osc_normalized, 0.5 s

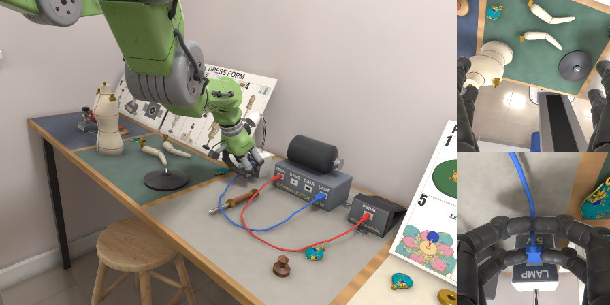R 580 -130 27, 40 -12 -91, 29 96 0, 0, tips 19 -7 131, 18 6 130, -18 14 130, -18 -14 130. L 550 200 301, 0 0 -100, 0 -100 0, 126, tips 18 74 147, 18 -74 147, -18 -74 147, -18 74 147. Base. Camera -193 -499 434, 81 45 -38, 50 -86 6

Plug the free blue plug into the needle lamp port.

[-0.031, 0.011, 0.001, 0.000, 0.000, 0.000, 1.00, 0.000, 0.000, 0.000, 0.000, 0.000, 0.000, 0.000, 0.000, 0.000, 0.000, 0.000, 0.000, -0.003, 0.000, 0.001, 0.000, 0.000, 0.000, -1.00, 0.000, 0.000, 0.000, 0.000, 0.000, 0.000, 0.000, 0.000, 0.000, 0.000, 0.000, 0.000, 0.002, -0.001, 0.000]
